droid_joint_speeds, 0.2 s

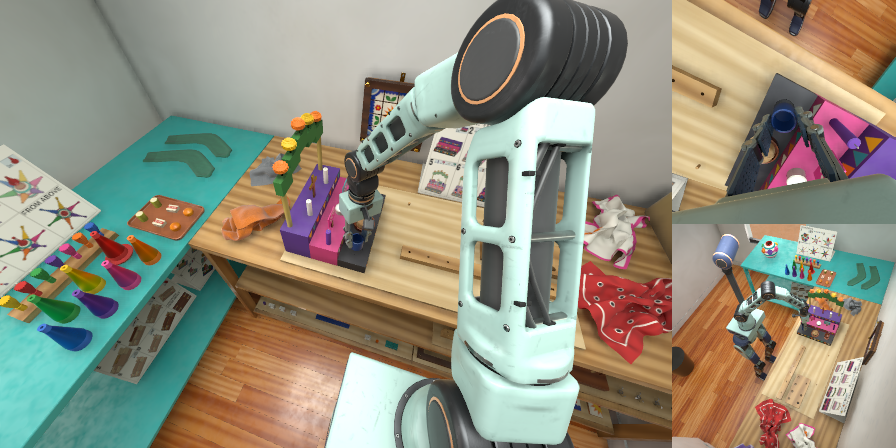R joints -15 39 19 109 -21 36 5, 435 232 112, 0 -1 -100, -67 74 -1, 39. Torso joints 442. Base. Camera -8 158 751, 59 19 -79, 30 -95 0

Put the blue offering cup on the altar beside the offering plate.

[-0.04, 0.08, -0.04, -0.01, -0.03, -0.07, 0.04, 0.75, 0.000, 0.000, 0.000, 0.00]
